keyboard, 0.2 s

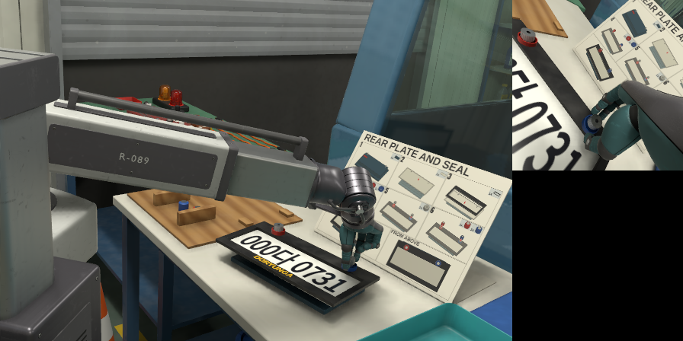R 245 566 1065, -1 100 0, 43 0 90, 31, tips 15 24 122, 23 71 123, 6 71 123, -9 31 78, -18 32 70. Base. Camera 1444, 3 34 94, 100 -8 0

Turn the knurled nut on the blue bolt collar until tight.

> d1 w1 q24
